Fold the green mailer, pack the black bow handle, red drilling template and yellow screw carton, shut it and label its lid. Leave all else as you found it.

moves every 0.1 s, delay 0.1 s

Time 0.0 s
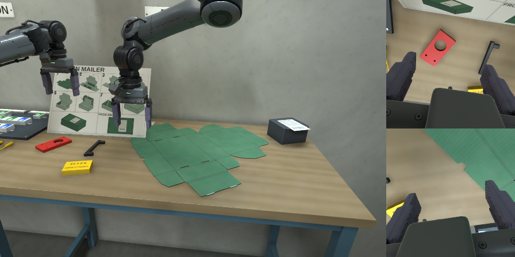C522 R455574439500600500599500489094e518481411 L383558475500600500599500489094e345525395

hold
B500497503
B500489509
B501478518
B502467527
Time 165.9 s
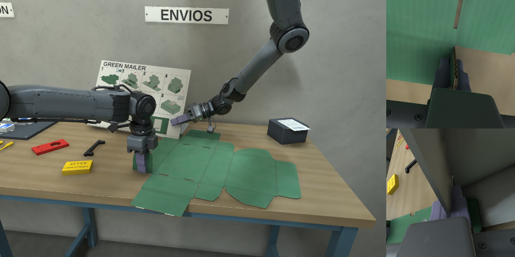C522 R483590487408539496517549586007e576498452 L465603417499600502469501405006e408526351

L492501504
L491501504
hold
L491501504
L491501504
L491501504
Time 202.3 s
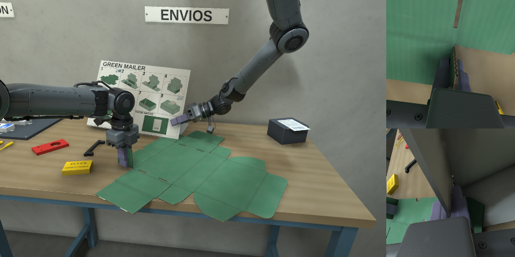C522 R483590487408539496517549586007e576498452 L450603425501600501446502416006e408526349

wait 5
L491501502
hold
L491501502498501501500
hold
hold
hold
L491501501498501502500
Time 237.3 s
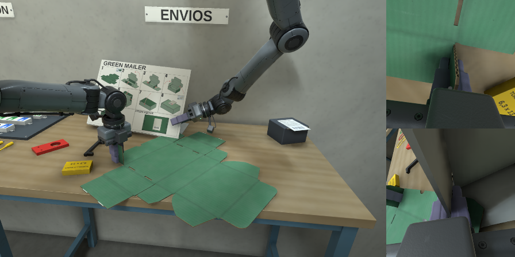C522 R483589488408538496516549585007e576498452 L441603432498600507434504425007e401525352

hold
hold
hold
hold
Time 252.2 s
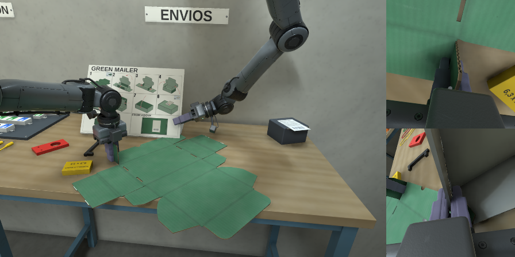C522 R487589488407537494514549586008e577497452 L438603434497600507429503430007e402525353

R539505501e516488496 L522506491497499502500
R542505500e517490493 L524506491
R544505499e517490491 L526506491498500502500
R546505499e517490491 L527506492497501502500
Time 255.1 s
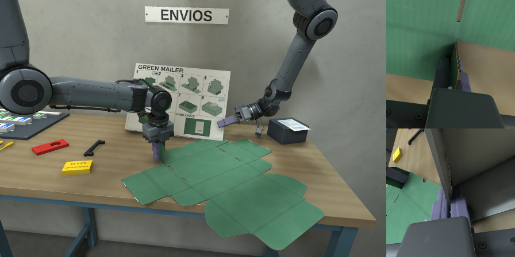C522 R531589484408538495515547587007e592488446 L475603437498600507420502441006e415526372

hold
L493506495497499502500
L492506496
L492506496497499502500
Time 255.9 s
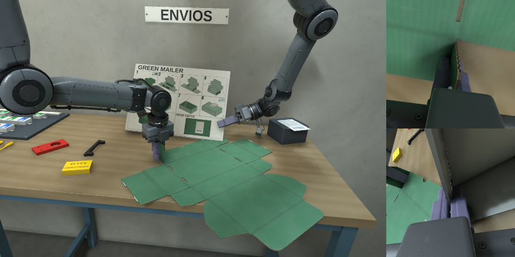C522 R531589484408539496515547587007e592488446 L475603438498600507419502442006e415526372

hold
hold
L491506497
L491506497498499503500
hold
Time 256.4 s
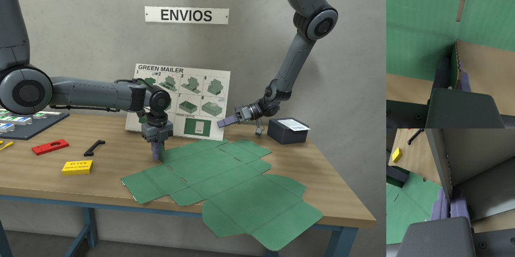C522 R531589484408539496516547587007e592488446 L474603438499600507418503442006e415526371

L491506497
L491506497
hold
L491506497
hold
L491506497498499502500
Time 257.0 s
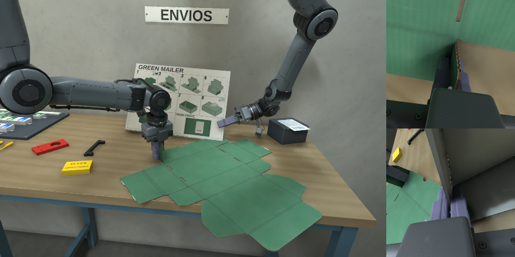C522 R531589484408539496516547587007e592488446 L474603439498600507418503443006e415526372

L491506497
hold
L491506497
L491506497498499503500
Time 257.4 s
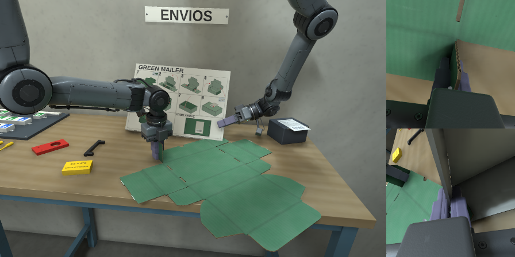C522 R531589484408539496516547587007e592488446 L474603439499600507418503443006e415526372

L491506498
hold
L490506498
hold
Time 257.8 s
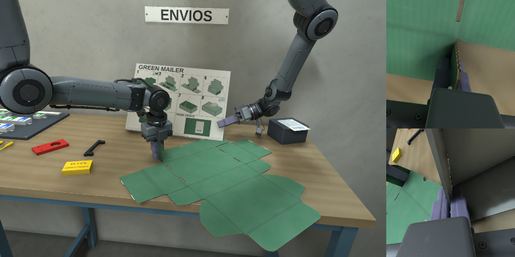C522 R531589484408539496516547587007e592488446 L474603439499600507417503444006e415526372

L491506497498499503500
L491506497
hold
L491506497
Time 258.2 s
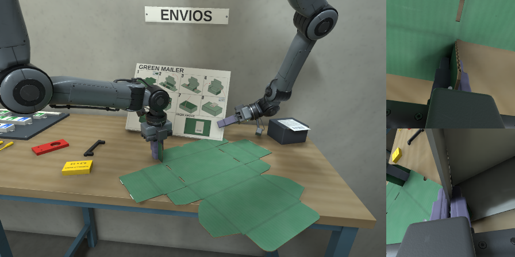C522 R531589484408539496516547587007e592488446 L473603440499600507417503445006e415526372

hold
L491507497497499502500
L491506497
L490506497498499503500
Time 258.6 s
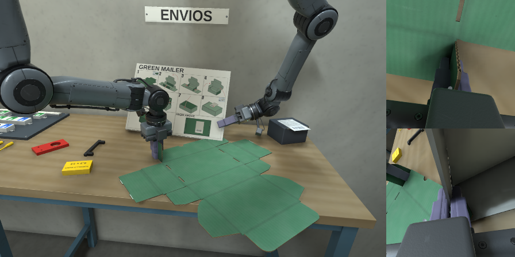C522 R531589484408539496516547587007e592488446 L473603440499600507417503445006e415526372

hold
L491506497
L491506497
L491506497
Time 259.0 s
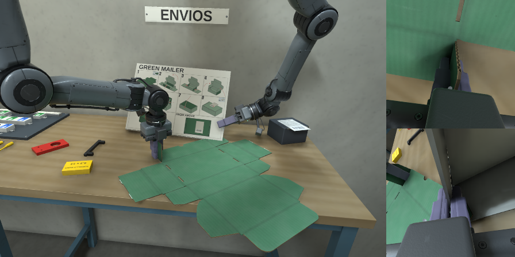C522 R531589484408539496516547587007e592488446 L473603440499600507416503445006e415526372

L490506497498499503500
hold
hold
hold
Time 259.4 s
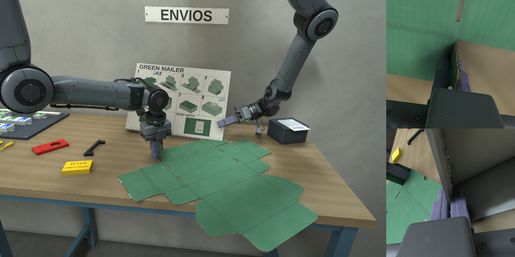C522 R531589484408539496516547587007e592488446 L473603440498600507416503446006e415526373

L491506497498499502500
R507503501 L492507498498500502500
hold
R506503501 L492506498
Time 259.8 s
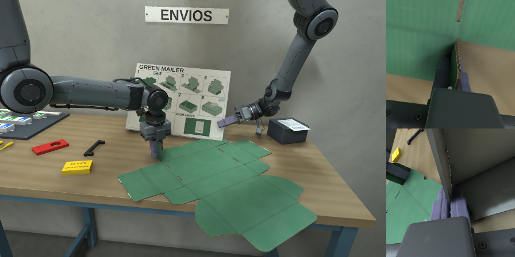C522 R531589484408539496516547587007e592488446 L473603440499600507416503446006e415526373

L492506499
L493506499
L493506499
hold
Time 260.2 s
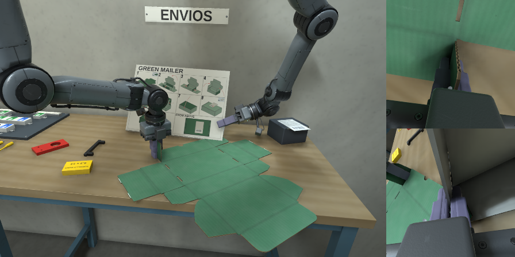C522 R531589484408539496516547587007e592488446 L473603441499600506415502447006e415526373

L492506499498500502500
hold
hold
R507503500
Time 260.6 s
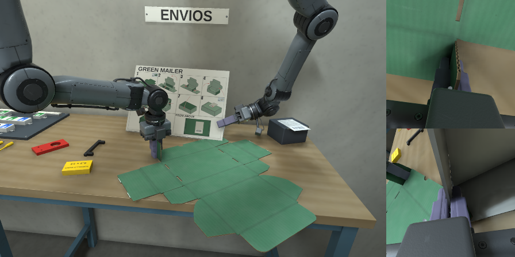C522 R531589484408539496516546587007e592488446 L472603441499600506415502447006e415526373

hold
L492506498
hold
L492506498
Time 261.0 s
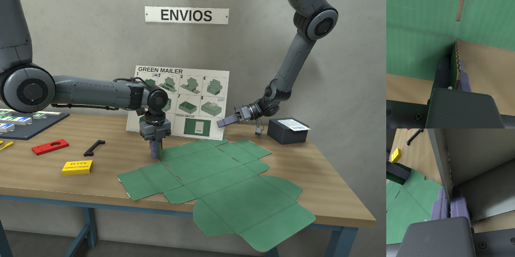C522 R531589485408539496516546587007e592488446 L472603441499600506415502447006e415526373

hold
L492506498499500503500
hold
L492506498
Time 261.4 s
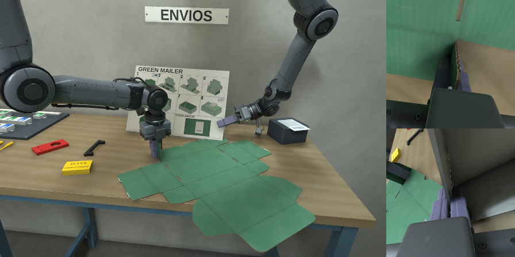C522 R531589485408539496516546587007e592488446 L472603442499600507415502448006e415526373

L492506498
L492506498
hold
L492506498
hold
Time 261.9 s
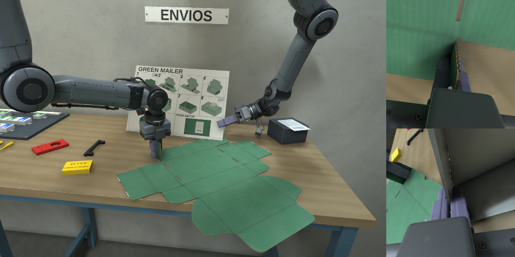C522 R531589485408539496516546587007e592488446 L472603442499600507414502448006e415526374

hold
L492506498
L492506498498500502500
hold
hold
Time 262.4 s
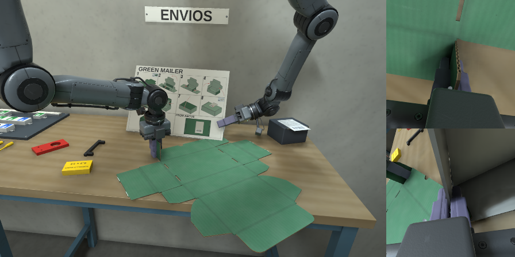C522 R531589485408539496516546587007e592488446 L472603442499600507414502449006e415526374

L492506498
hold
hold
hold
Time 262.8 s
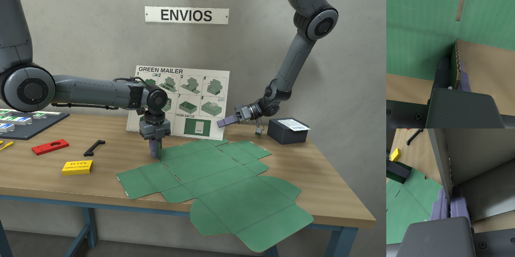C522 R531589485408539496516546587007e592488446 L472603442499600507414502449006e415526374

L492506498
hold
hold
hold
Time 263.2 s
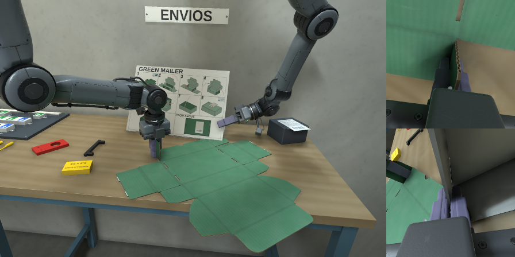C522 R531589485408539496516546587007e592488446 L472603443499600506414502449006e415526374

hold
L492506498498500502500
hold
hold
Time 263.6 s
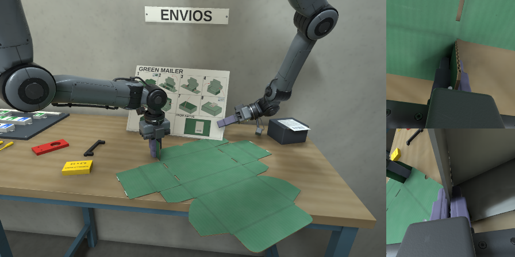C522 R531589485408539496516546587007e592488446 L472603443499600506414502450006e415526374

hold
hold
L492506497
hold
L492506498
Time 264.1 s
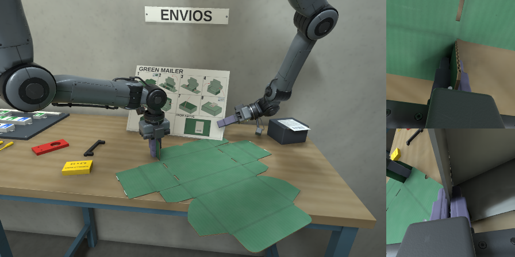C522 R531589485408539497516546587007e592488446 L471603443499600507413502450006e415526374

hold
hold
hold
L493506497498500502500
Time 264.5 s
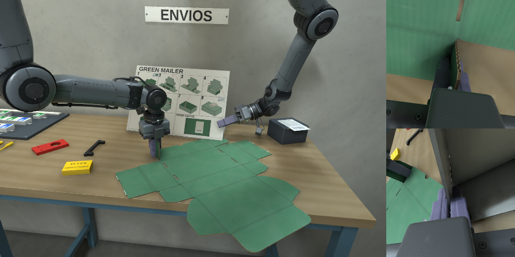C522 R531589485408539496516546587007e592488446 L471603443499600507413502450006e415526375

L493506498
L493506499
hold
L493506500
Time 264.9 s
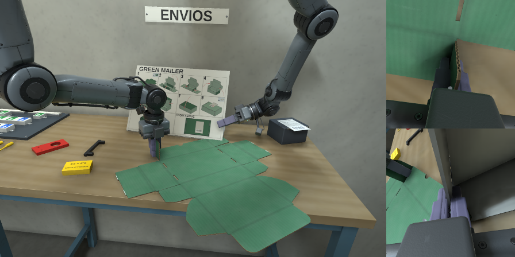C522 R531589485408539497516546587007e592488446 L471603444499600506413502451006e415526375

hold
L494505500
hold
L493506500499500502500
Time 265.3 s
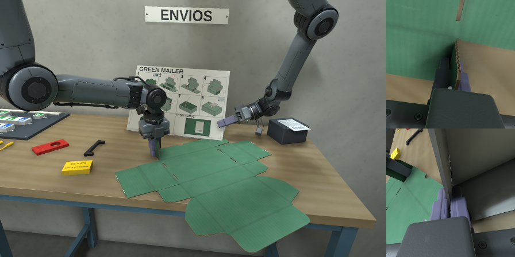C522 R531590485408539497516546587007e592488446 L471603444499600506413502451006e416526375

hold
hold
hold
L493506499
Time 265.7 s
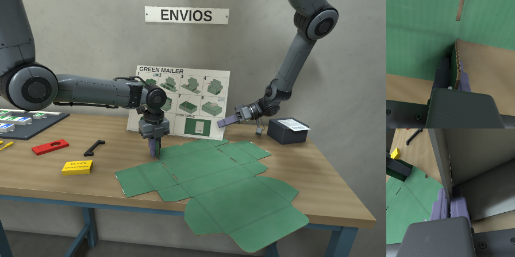C522 R532590485408539497516546587007e592488446 L471603444499600506412502452006e416526375

hold
L493505499
L493506499499499502500
L493506499
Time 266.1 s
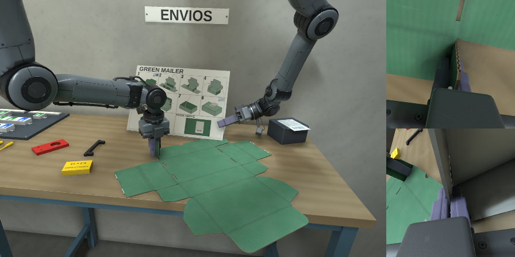C522 R532590485408539497516546587007e592488446 L471603445499600506412502452006e415526376

L493506499
L493506499499499502500
L493506499
hold
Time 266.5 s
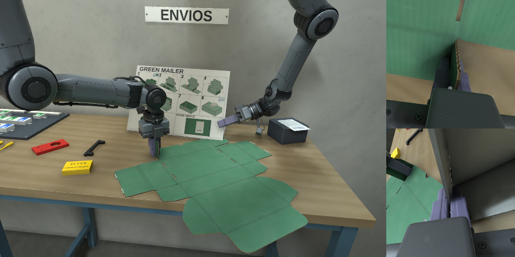C522 R532590485408539497516546587007e592488446 L471603445499600507412502453006e415525376

L492506499
L492506499498499502500
hold
L492505499499499502500
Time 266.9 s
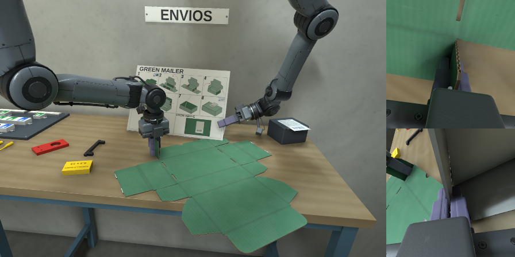C522 R532590485408539497517546587007e592488446 L471603445499600506412502453006e415525376

hold
hold
L492506499
L492506499498499502500
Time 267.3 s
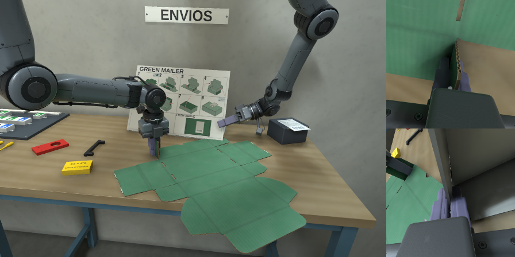C522 R532590485408539497517546587007e592488446 L470603445499600507411502454006e415525376

hold
hold
hold
L492506499499499502500
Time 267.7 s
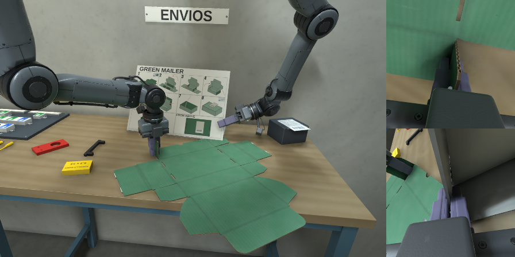C522 R532590485408539497517546587007e592488446 L470603446499600506411502454006e415525376

hold
hold
hold
hold
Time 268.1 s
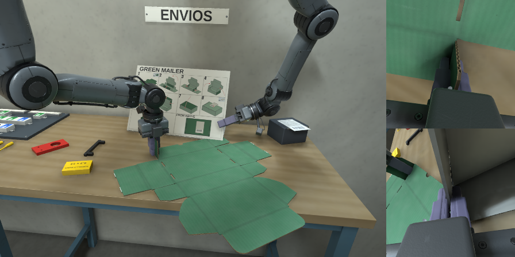C522 R532590485408539497516546587007e592488446 L470603446499600507411502454006e415525376

L492506499498499502500
hold
hold
L492505498499499503500
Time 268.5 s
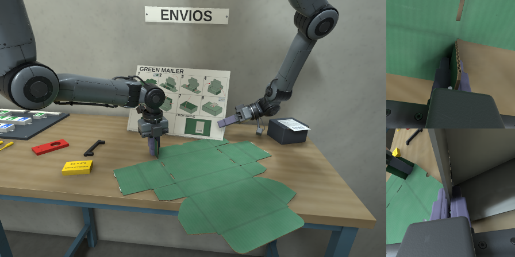C522 R532590485408539497517546587007e592488446 L470603446499600506411502455006e415525376

hold
L492506499
hold
hold
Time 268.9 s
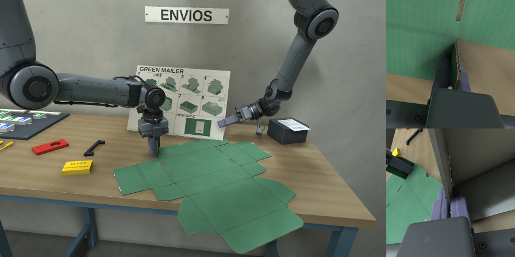C522 R532590485408539497517546587007e592488446 L470603446499600506411502455006e415525377

L492506498499499502500
hold
L492506498
hold
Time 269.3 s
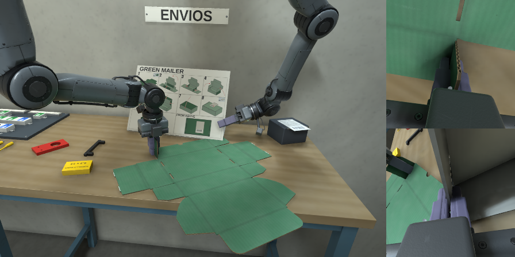C522 R532590485408539497517546587007e592488446 L470603447499600507410502456006e415525377

hold
L493506498498499502500
L493506499
hold
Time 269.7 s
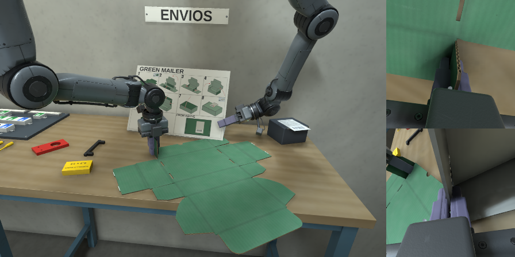C522 R532590485408539497517546587007e592488446 L470603447499600506410502456006e415525377

L493505500499500502500
hold
L494506500
L494506500
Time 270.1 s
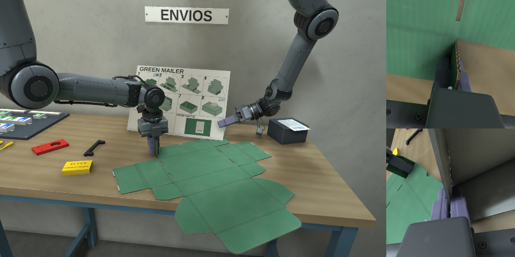C522 R532590485408539497517546587007e592488446 L470603447499600507410502457006e415525377

hold
L494505500499499502500
hold
hold
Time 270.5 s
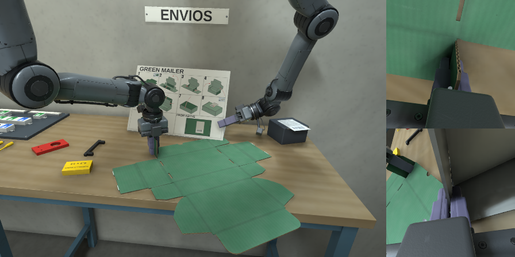C522 R532590485408539497517546587007e592488446 L469603448499600506410502457006e415525378

hold
L494506499499499502500
L494506499
L494506499
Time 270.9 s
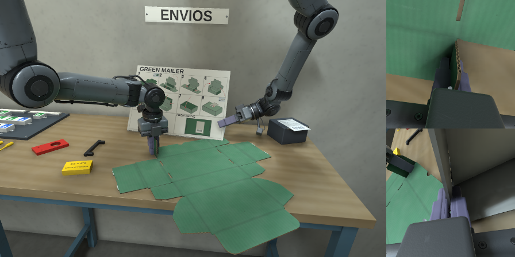C522 R532590485408539497517546587007e592488446 L469603448499600506409501458006e415525378

hold
L494506499
L494506499499499501500
hold
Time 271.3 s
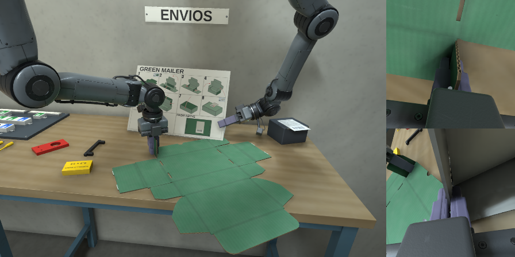C522 R532590485408539497517546587007e592488446 L469603448499600506409501458006e415525378

L493506499499499502500
hold
L493506499499499502500
hold
L493506499
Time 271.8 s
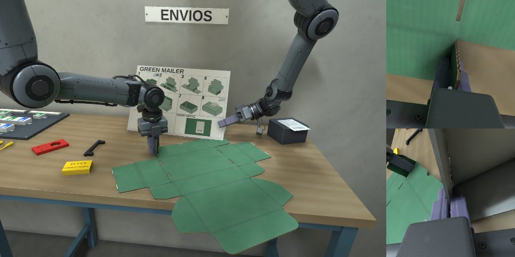C522 R532590485408539497517546587007e592488446 L469603448499600507409502459006e415525378

L493506499498499502500
hold
L493505499499499502500
hold
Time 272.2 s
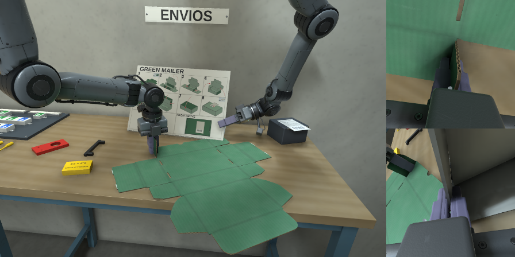C522 R532590485408539497517546587007e592488446 L469603449499600506409502459006e415525379

hold
L494505499499499502500
hold
L494506499
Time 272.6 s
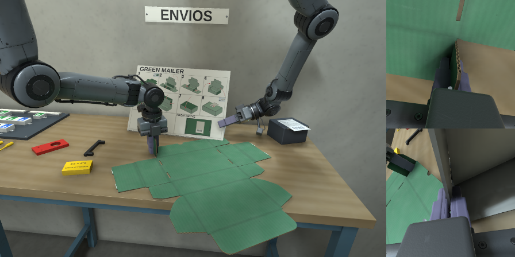C522 R532590485408539497517546587007e592488446 L469603449499600506409502460006e415525379

L493506499499499502500
hold
L493506499
L493506499499499502500
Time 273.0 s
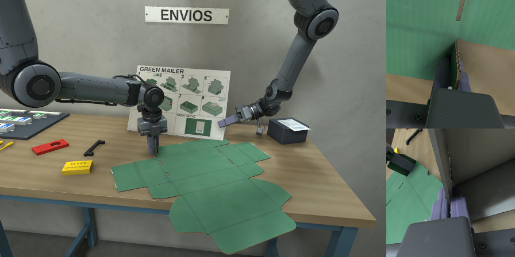C522 R532590485408539497517546587007e592488446 L469603449499600507408502460006e415525379

hold
L493506500
hold
L493506500499499502500
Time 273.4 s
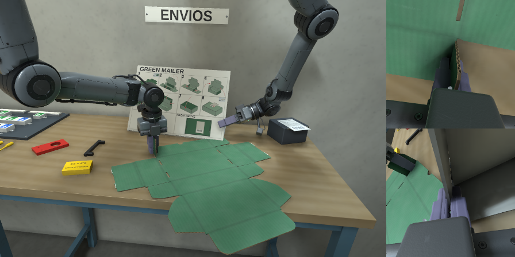C522 R532590485408539497517546587007e592488446 L469603449499600506408501460006e415525379

hold
hold
L493505499499499502500
hold
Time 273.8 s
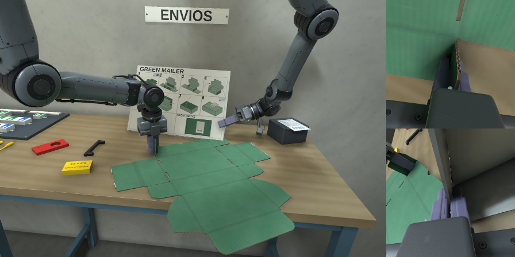C522 R532590485408539497517546587007e592488446 L469603450499600507408501461006e415525379

L493506500
L493506500499499502500
hold
hold
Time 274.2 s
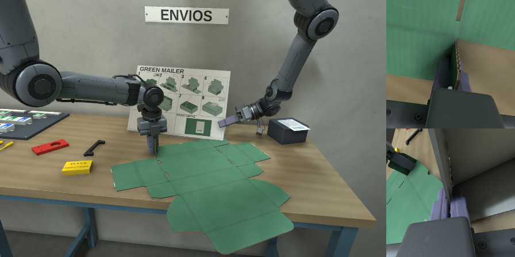C522 R532590485408539497517546587007e592488446 L468603450499600506408501461006e415525380

L493505499499499502500
hold
hold
L494506499
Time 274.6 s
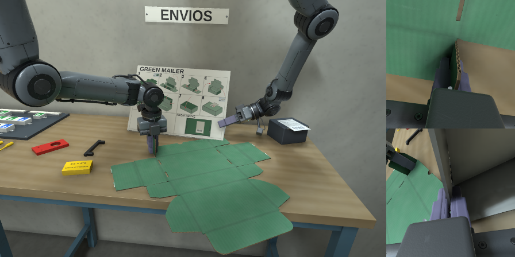C522 R532590485408539497517546587007e592488446 L468603450499600507408501462006e415525380

hold
hold
hold
hold
